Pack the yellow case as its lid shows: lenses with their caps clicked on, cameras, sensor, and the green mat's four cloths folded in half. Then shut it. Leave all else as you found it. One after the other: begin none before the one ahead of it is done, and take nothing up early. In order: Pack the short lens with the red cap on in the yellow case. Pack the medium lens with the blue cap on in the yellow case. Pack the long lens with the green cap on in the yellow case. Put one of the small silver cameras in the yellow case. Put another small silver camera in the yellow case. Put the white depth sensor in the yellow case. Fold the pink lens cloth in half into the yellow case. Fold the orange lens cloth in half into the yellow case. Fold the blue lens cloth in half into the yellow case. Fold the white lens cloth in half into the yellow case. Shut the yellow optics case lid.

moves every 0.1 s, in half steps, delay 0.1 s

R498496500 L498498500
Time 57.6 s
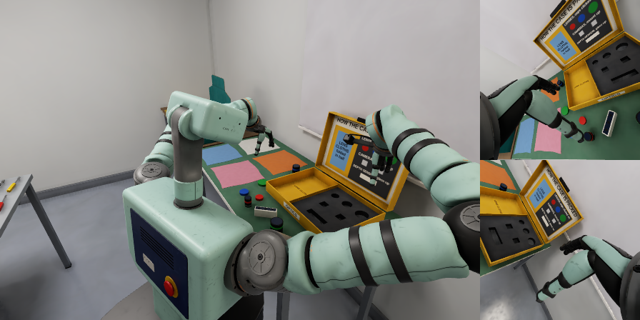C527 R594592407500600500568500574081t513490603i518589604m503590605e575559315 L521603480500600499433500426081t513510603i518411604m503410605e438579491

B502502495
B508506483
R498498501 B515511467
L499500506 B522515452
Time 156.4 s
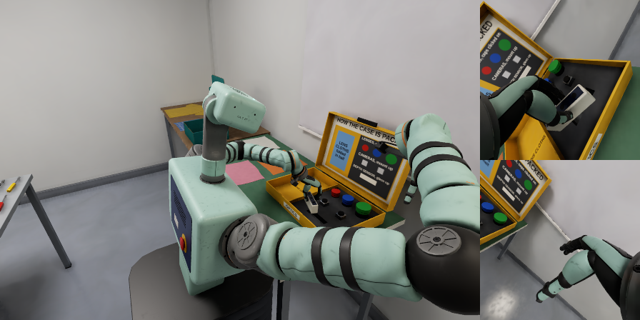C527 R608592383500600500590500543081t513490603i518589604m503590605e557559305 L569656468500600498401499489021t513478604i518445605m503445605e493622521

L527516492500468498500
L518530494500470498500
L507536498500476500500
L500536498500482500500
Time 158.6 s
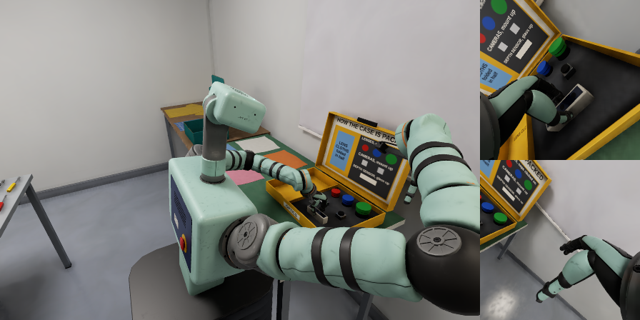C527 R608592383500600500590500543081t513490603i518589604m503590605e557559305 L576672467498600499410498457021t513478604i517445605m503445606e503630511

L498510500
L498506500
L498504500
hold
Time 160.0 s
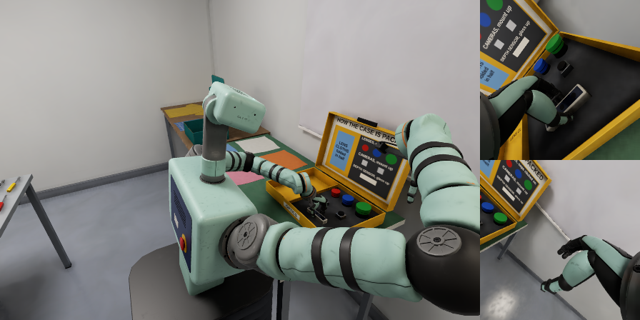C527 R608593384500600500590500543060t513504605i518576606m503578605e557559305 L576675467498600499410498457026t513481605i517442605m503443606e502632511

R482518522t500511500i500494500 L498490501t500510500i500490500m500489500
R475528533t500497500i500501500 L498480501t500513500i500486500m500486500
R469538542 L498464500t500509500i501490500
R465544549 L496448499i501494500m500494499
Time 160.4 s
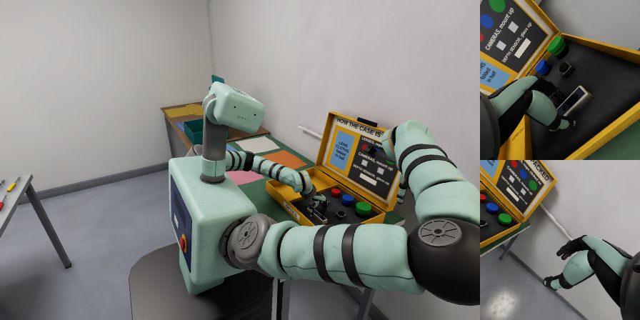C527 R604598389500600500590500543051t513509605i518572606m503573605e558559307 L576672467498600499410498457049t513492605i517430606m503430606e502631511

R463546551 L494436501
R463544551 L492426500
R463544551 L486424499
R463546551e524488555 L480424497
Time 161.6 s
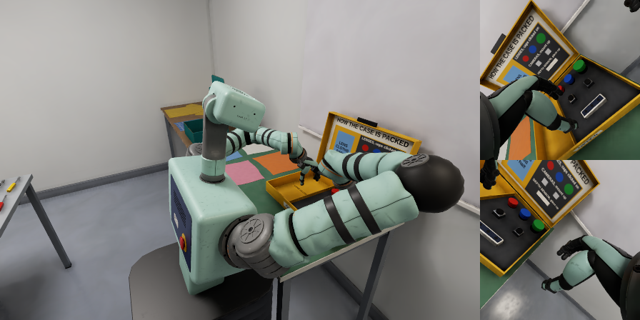C527 R583628421500600499591500542055t513505605i518573606m503573605e573556343 L562630465500600501410501457055t513494605i518427606m503426605e503601518

R495504505 L495488497
hold
hold
L498496500
hold
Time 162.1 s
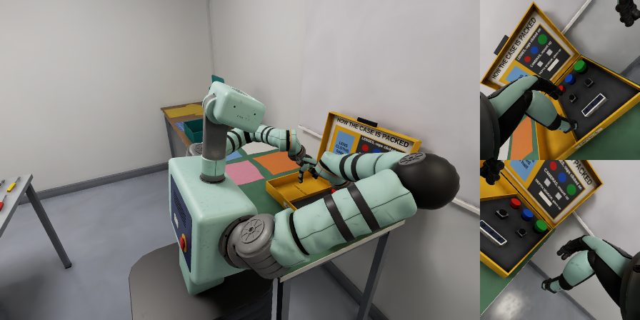C527 R582629422500600500591500542055t513505605i518573606m503573605e573556344 L562629465500600500410500457055t513494605i518427606m503426605e503600518

hold
R496496499
R497494497
hold
hold
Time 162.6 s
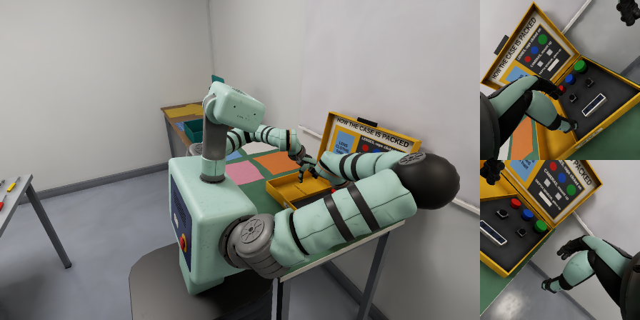C527 R582629422500600500591500542055t513505605i518573606m503573605e573556344 L562629465500600500410500457055t513494605i518427606m503426605e503600518

hold
R498504500 L498504500e497492505
R500518500e514530501 L498518500e496474507
R500536500500500502500e522554501 L500536500500500502500e498474508
R502548500e526564502 L502548500e502488507
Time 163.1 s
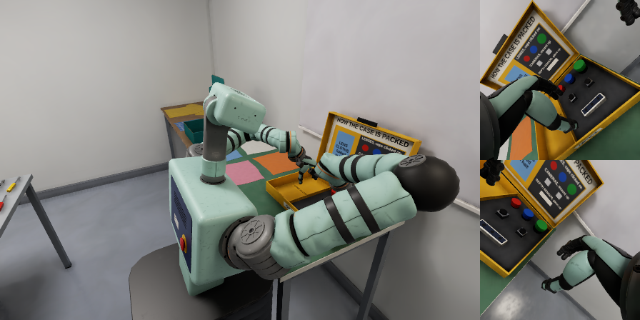C527 R582631422500600500591500542055t513505605i518573606m503573605e574559344 L562631465500600501410500457055t513494605i518427606m503426605e503597519

R502546500e524562502 L502544500e504500507
R498538500e520554501 L498534500e507506506
R496532499e518552500 L494532499e507510504
R495528497e519552498 L494528499e507508504
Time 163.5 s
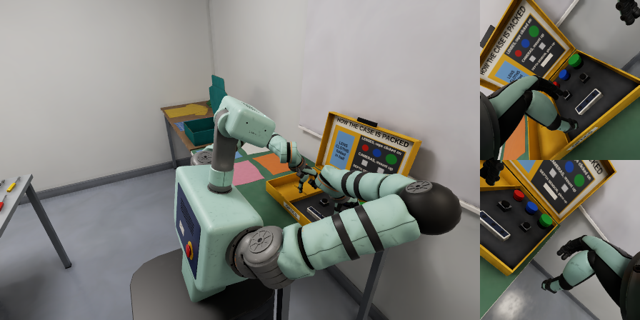C527 R583643422499600500591501542055t513505605i518573606m503573605e580574344 L562643465499600500410499457055t513494605i518427606m503426605e504596520

R495520497e517550498 L495520497e506504501
R494506499500500498500e511538497 L497504497500500498500e500492498
R496496499e507518496 Le499490498
Re502502500
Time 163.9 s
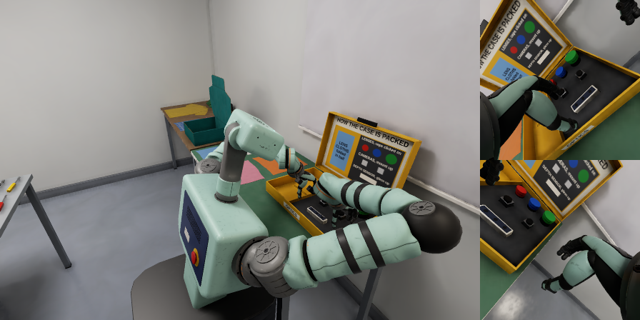C527 R582647422500600500591500542055t513505605i518573606m503573605e583582343 L562647465500600500410500457055t513494605i518427606m503426605e504595520

hold
hold
hold
B500503500
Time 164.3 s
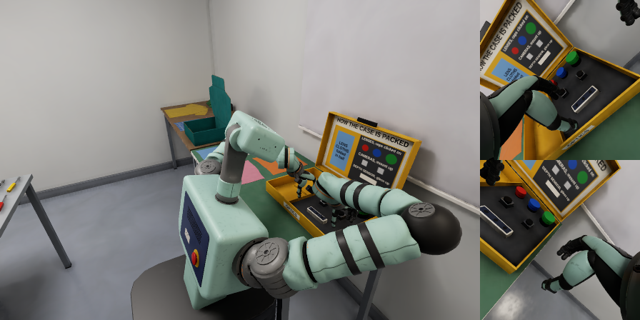C527 R582646422500600500591500542055t513505605i518573606m503573605e582581343 L562646465500600501410501457055t513494605i518427606m503426605e504595520

B500508500
B499515500
B498523500
B498529501
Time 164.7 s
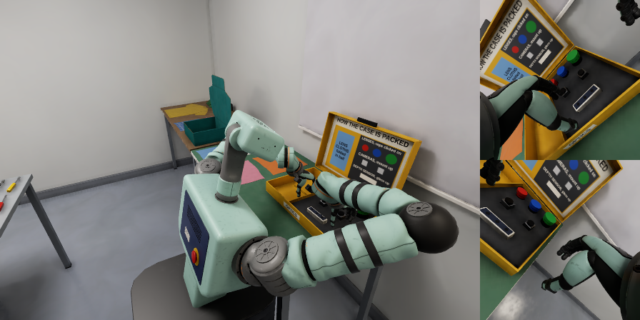C527 R580647425500600500591500542055t513505605i518573606m503573605e579581349 L560646469500600501410500457055t513494605i518427606m503426605e501595526

B497536501
B497542501
B497547500
B496552501
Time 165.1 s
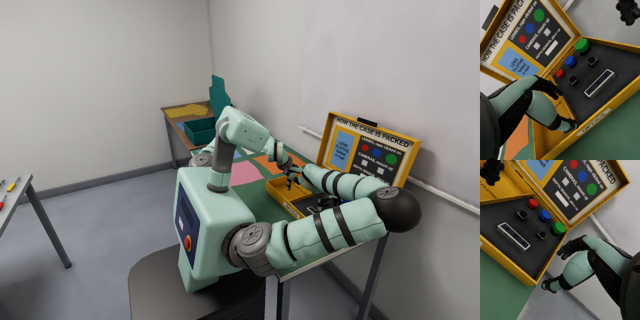C527 R573646438500600500591500542055t513505605i518573606m503573605e573581360 L553646481500600501410500457055t513494605i518427606m503426605e494595537

B495557501
B495561501
B496564501
B495568501
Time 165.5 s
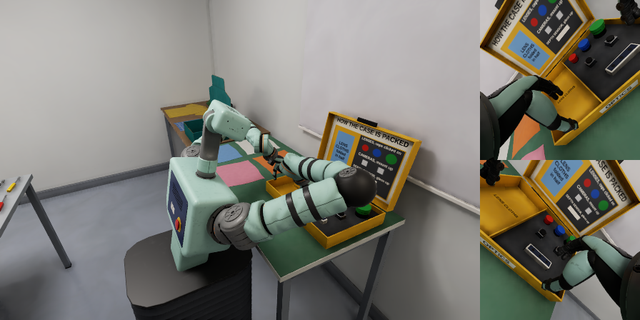C527 R560646460500600500590500543055t513505605i518573606m503573605e561581382 L540646503500600501410500457055t513494605i518427606m503426605e482595558

B495570501
B495571501
B495571502
B494571502
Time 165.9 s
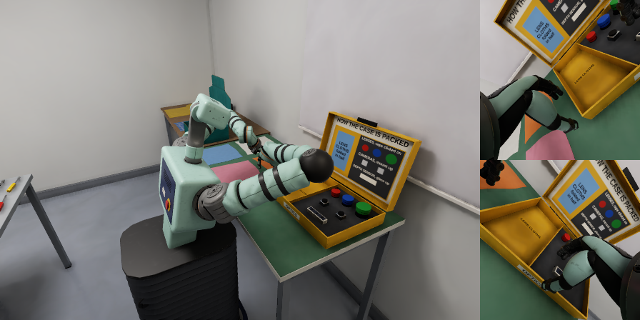C527 R545646487500600500590500543055t513505605i518573606m503573605e546581408 L525646530500600500410500456055t513494605i518427606m503426605e466595585

B495570501
B495569501
B495567501
B495564501
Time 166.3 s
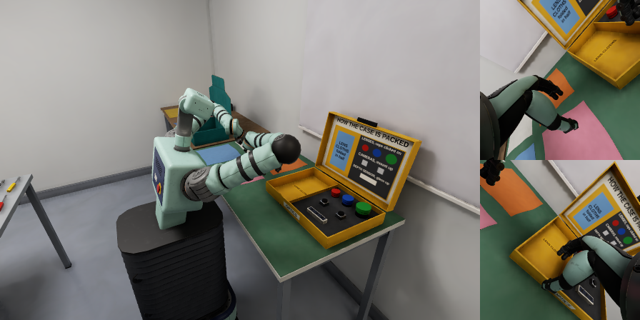C527 R529646514500600500590500543055t513505605i518573606m503573605e530581436 L508646557500600500410500456055t513494605i518427606m503426605e450595611

B496561501
B496557501
B496552501
B496546501
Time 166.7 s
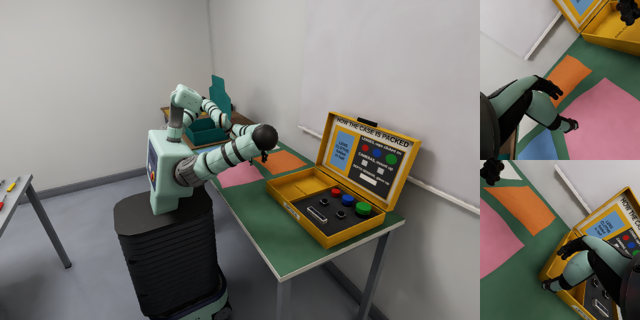C527 R514646541500600500590500544055t513505605i518573606m503573605e514581464 L493647584500600500410500456055t513494605i518427606m503426605e433595640

B497541500
B498535500
B498528501
B498522501
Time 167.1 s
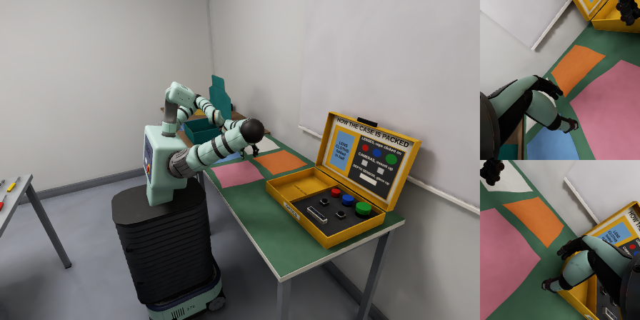C527 R505646556500600500590500544055t513505605i518573606m503573605e506581478 L484646598500600500410500456055t513494605i518427606m503426605e425595653

B499515500
B500508500
hold
hold
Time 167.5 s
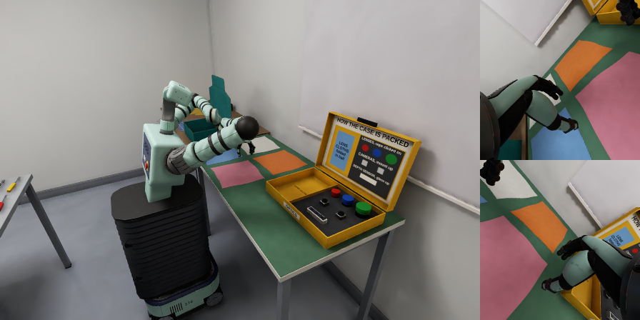C527 R502646561500600500590500544055t513505605i518573606m503573605e504581482 L481646603500600500411500455055t513494605i518427606m503426605e423595657

hold
hold
hold
R496504499t500502500i500499500m500498500 L496504499t500498500i500502500m500503500
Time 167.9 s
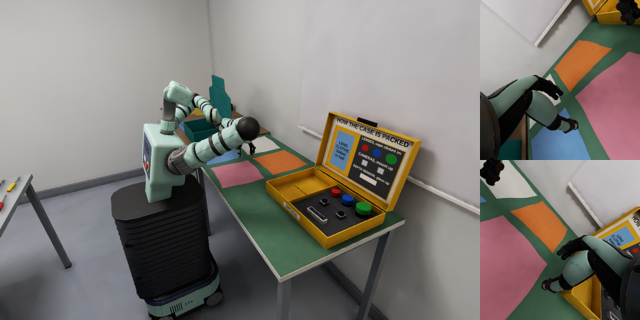C527 R502646560500600500590500544055t513505605i518573606m503573605e504581482 L481646603500600500411500455055t513494605i518427606m503426605e423595657

R496512499m500499500 L499512498t500497500i500501500m500501500
R495524497500502500500t501512499i500493499m500496499 L499524496500502500500t500488500i500506500m500504500
R493536496500504500500t500500499i500501500m500499500 L498536493500504500500t500499500i500501500m500501500
R488550497500504500500t500510499i500494500m500496500 L498550493500506500500t500492499i500506499m500504499
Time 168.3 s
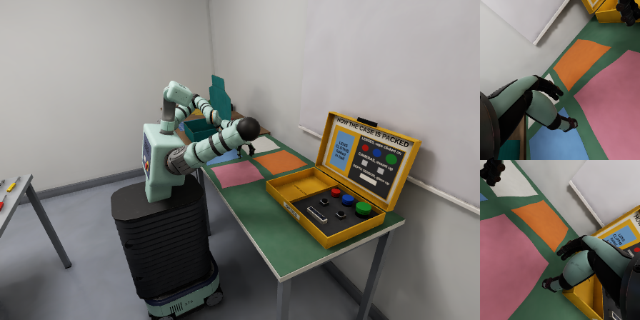C527 R501651560500600500590500543046t513512604i518569605m504570605e506584484 L481651602500600500410500456046t513488605i518431606m503429605e424598657

R486560497500504500500t499496500i500501500m500501500 L496560493500506500500t500504500i500499500m501500500
R487566495500506500500m500501500 L496566491500506500500t500504500i500498500m500499501
R487566495500506500500 L496566491m500499501
R485564494500504498500 L496564491500504500500
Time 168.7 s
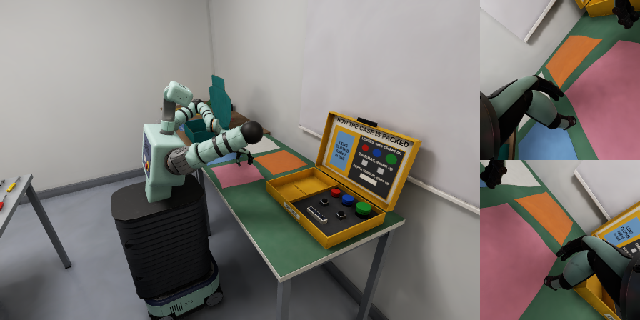C527 R499663559500600499592501540047t512511604i518570605m504570605e508589489 L481663601500600500408500460046t513489605i518431605m504430605e427606658

R485562494500504498500 L496562491500506500500
R487554495502504500500 L498554493499506498500
R491544496502504500500 L498544493499504498500
R493528496 L497528495500502500500
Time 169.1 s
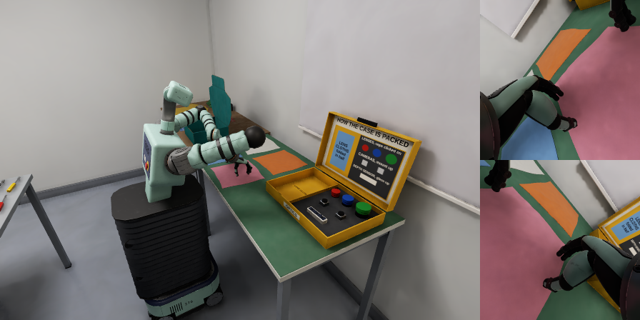C527 R497677559500600500593500537050t512508604i518570605m504571605e511597496 L481677600500600500407500463049t513491605i518430605m503430606e429617658

R494516499 L497516495500502500500
R496506499
hold
L498498500
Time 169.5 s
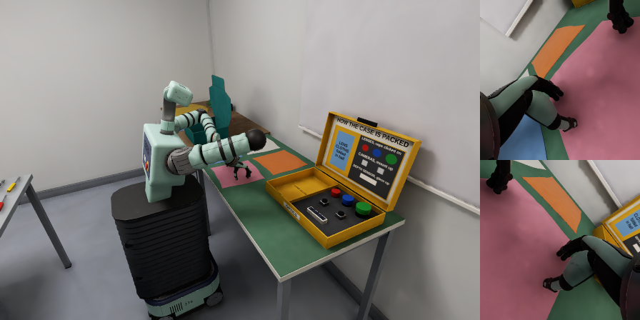C527 R496682558500600500593500536050t512508604i518570605m504571605e512600498 L481682599500600500407500464049t513491605i518430605m503430606e430620657

hold
hold
R498502500 L498500500
R498506500 L498506500
R500508498 L499508498
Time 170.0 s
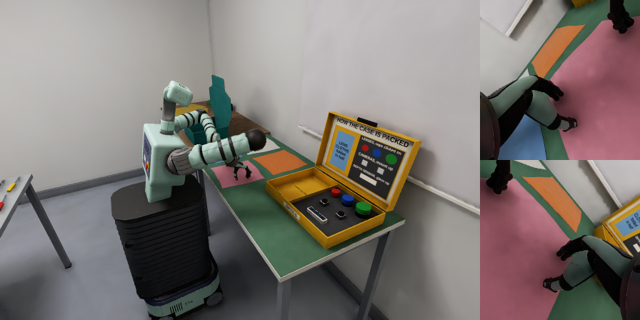C527 R496683558500600500593500536050t512508604i518570605m504571605e512601498 L481683599500600500407500464049t513491605i518430605m503430606e429621658

R500506498 L499506498
R498506500 L498504500
R498504500 L498504500
hold
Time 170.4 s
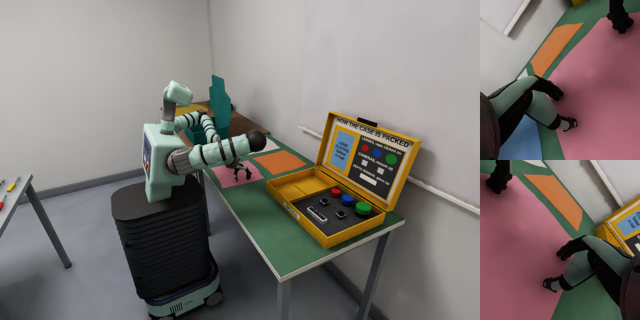C527 R496684558500600500593500536050t512508604i518570605m503571605e512602499 L481684599500600500407500464049t513491605i518430605m504430605e430622657

hold
Rt501499500 Lt500501500
hold
Rt501503500i500497500m500497500 Lt500497500i500503500m500503500
Rt501506500i500495500m500495500 Lt500495500i500505500m500505500
hold
Ri500495500m500495500 Li500505500m500505500
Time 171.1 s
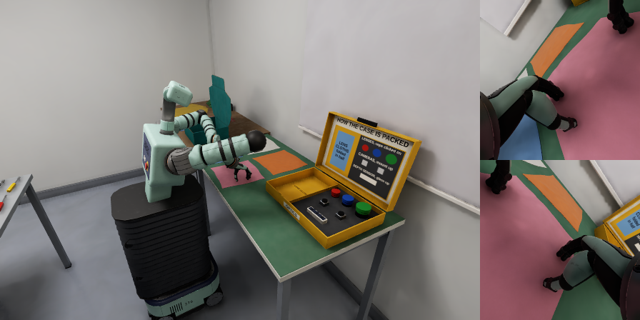C527 R496684558500600500593499536047t512510604i518569605m503569605e512602499 L481684599500600500407500464047t513491605i518433605m503430605e430623657

Rt500505500i500495500m500495500 Li500505500m500505500
Ri500495500 Li500505500m500505500
Rt500505500i500495500m500495500 Lt500495500i500505500m500505500
Ri500495500 Li500506500m500505500
Ri500495500m500495500 Lt500495500i500506500m500505500
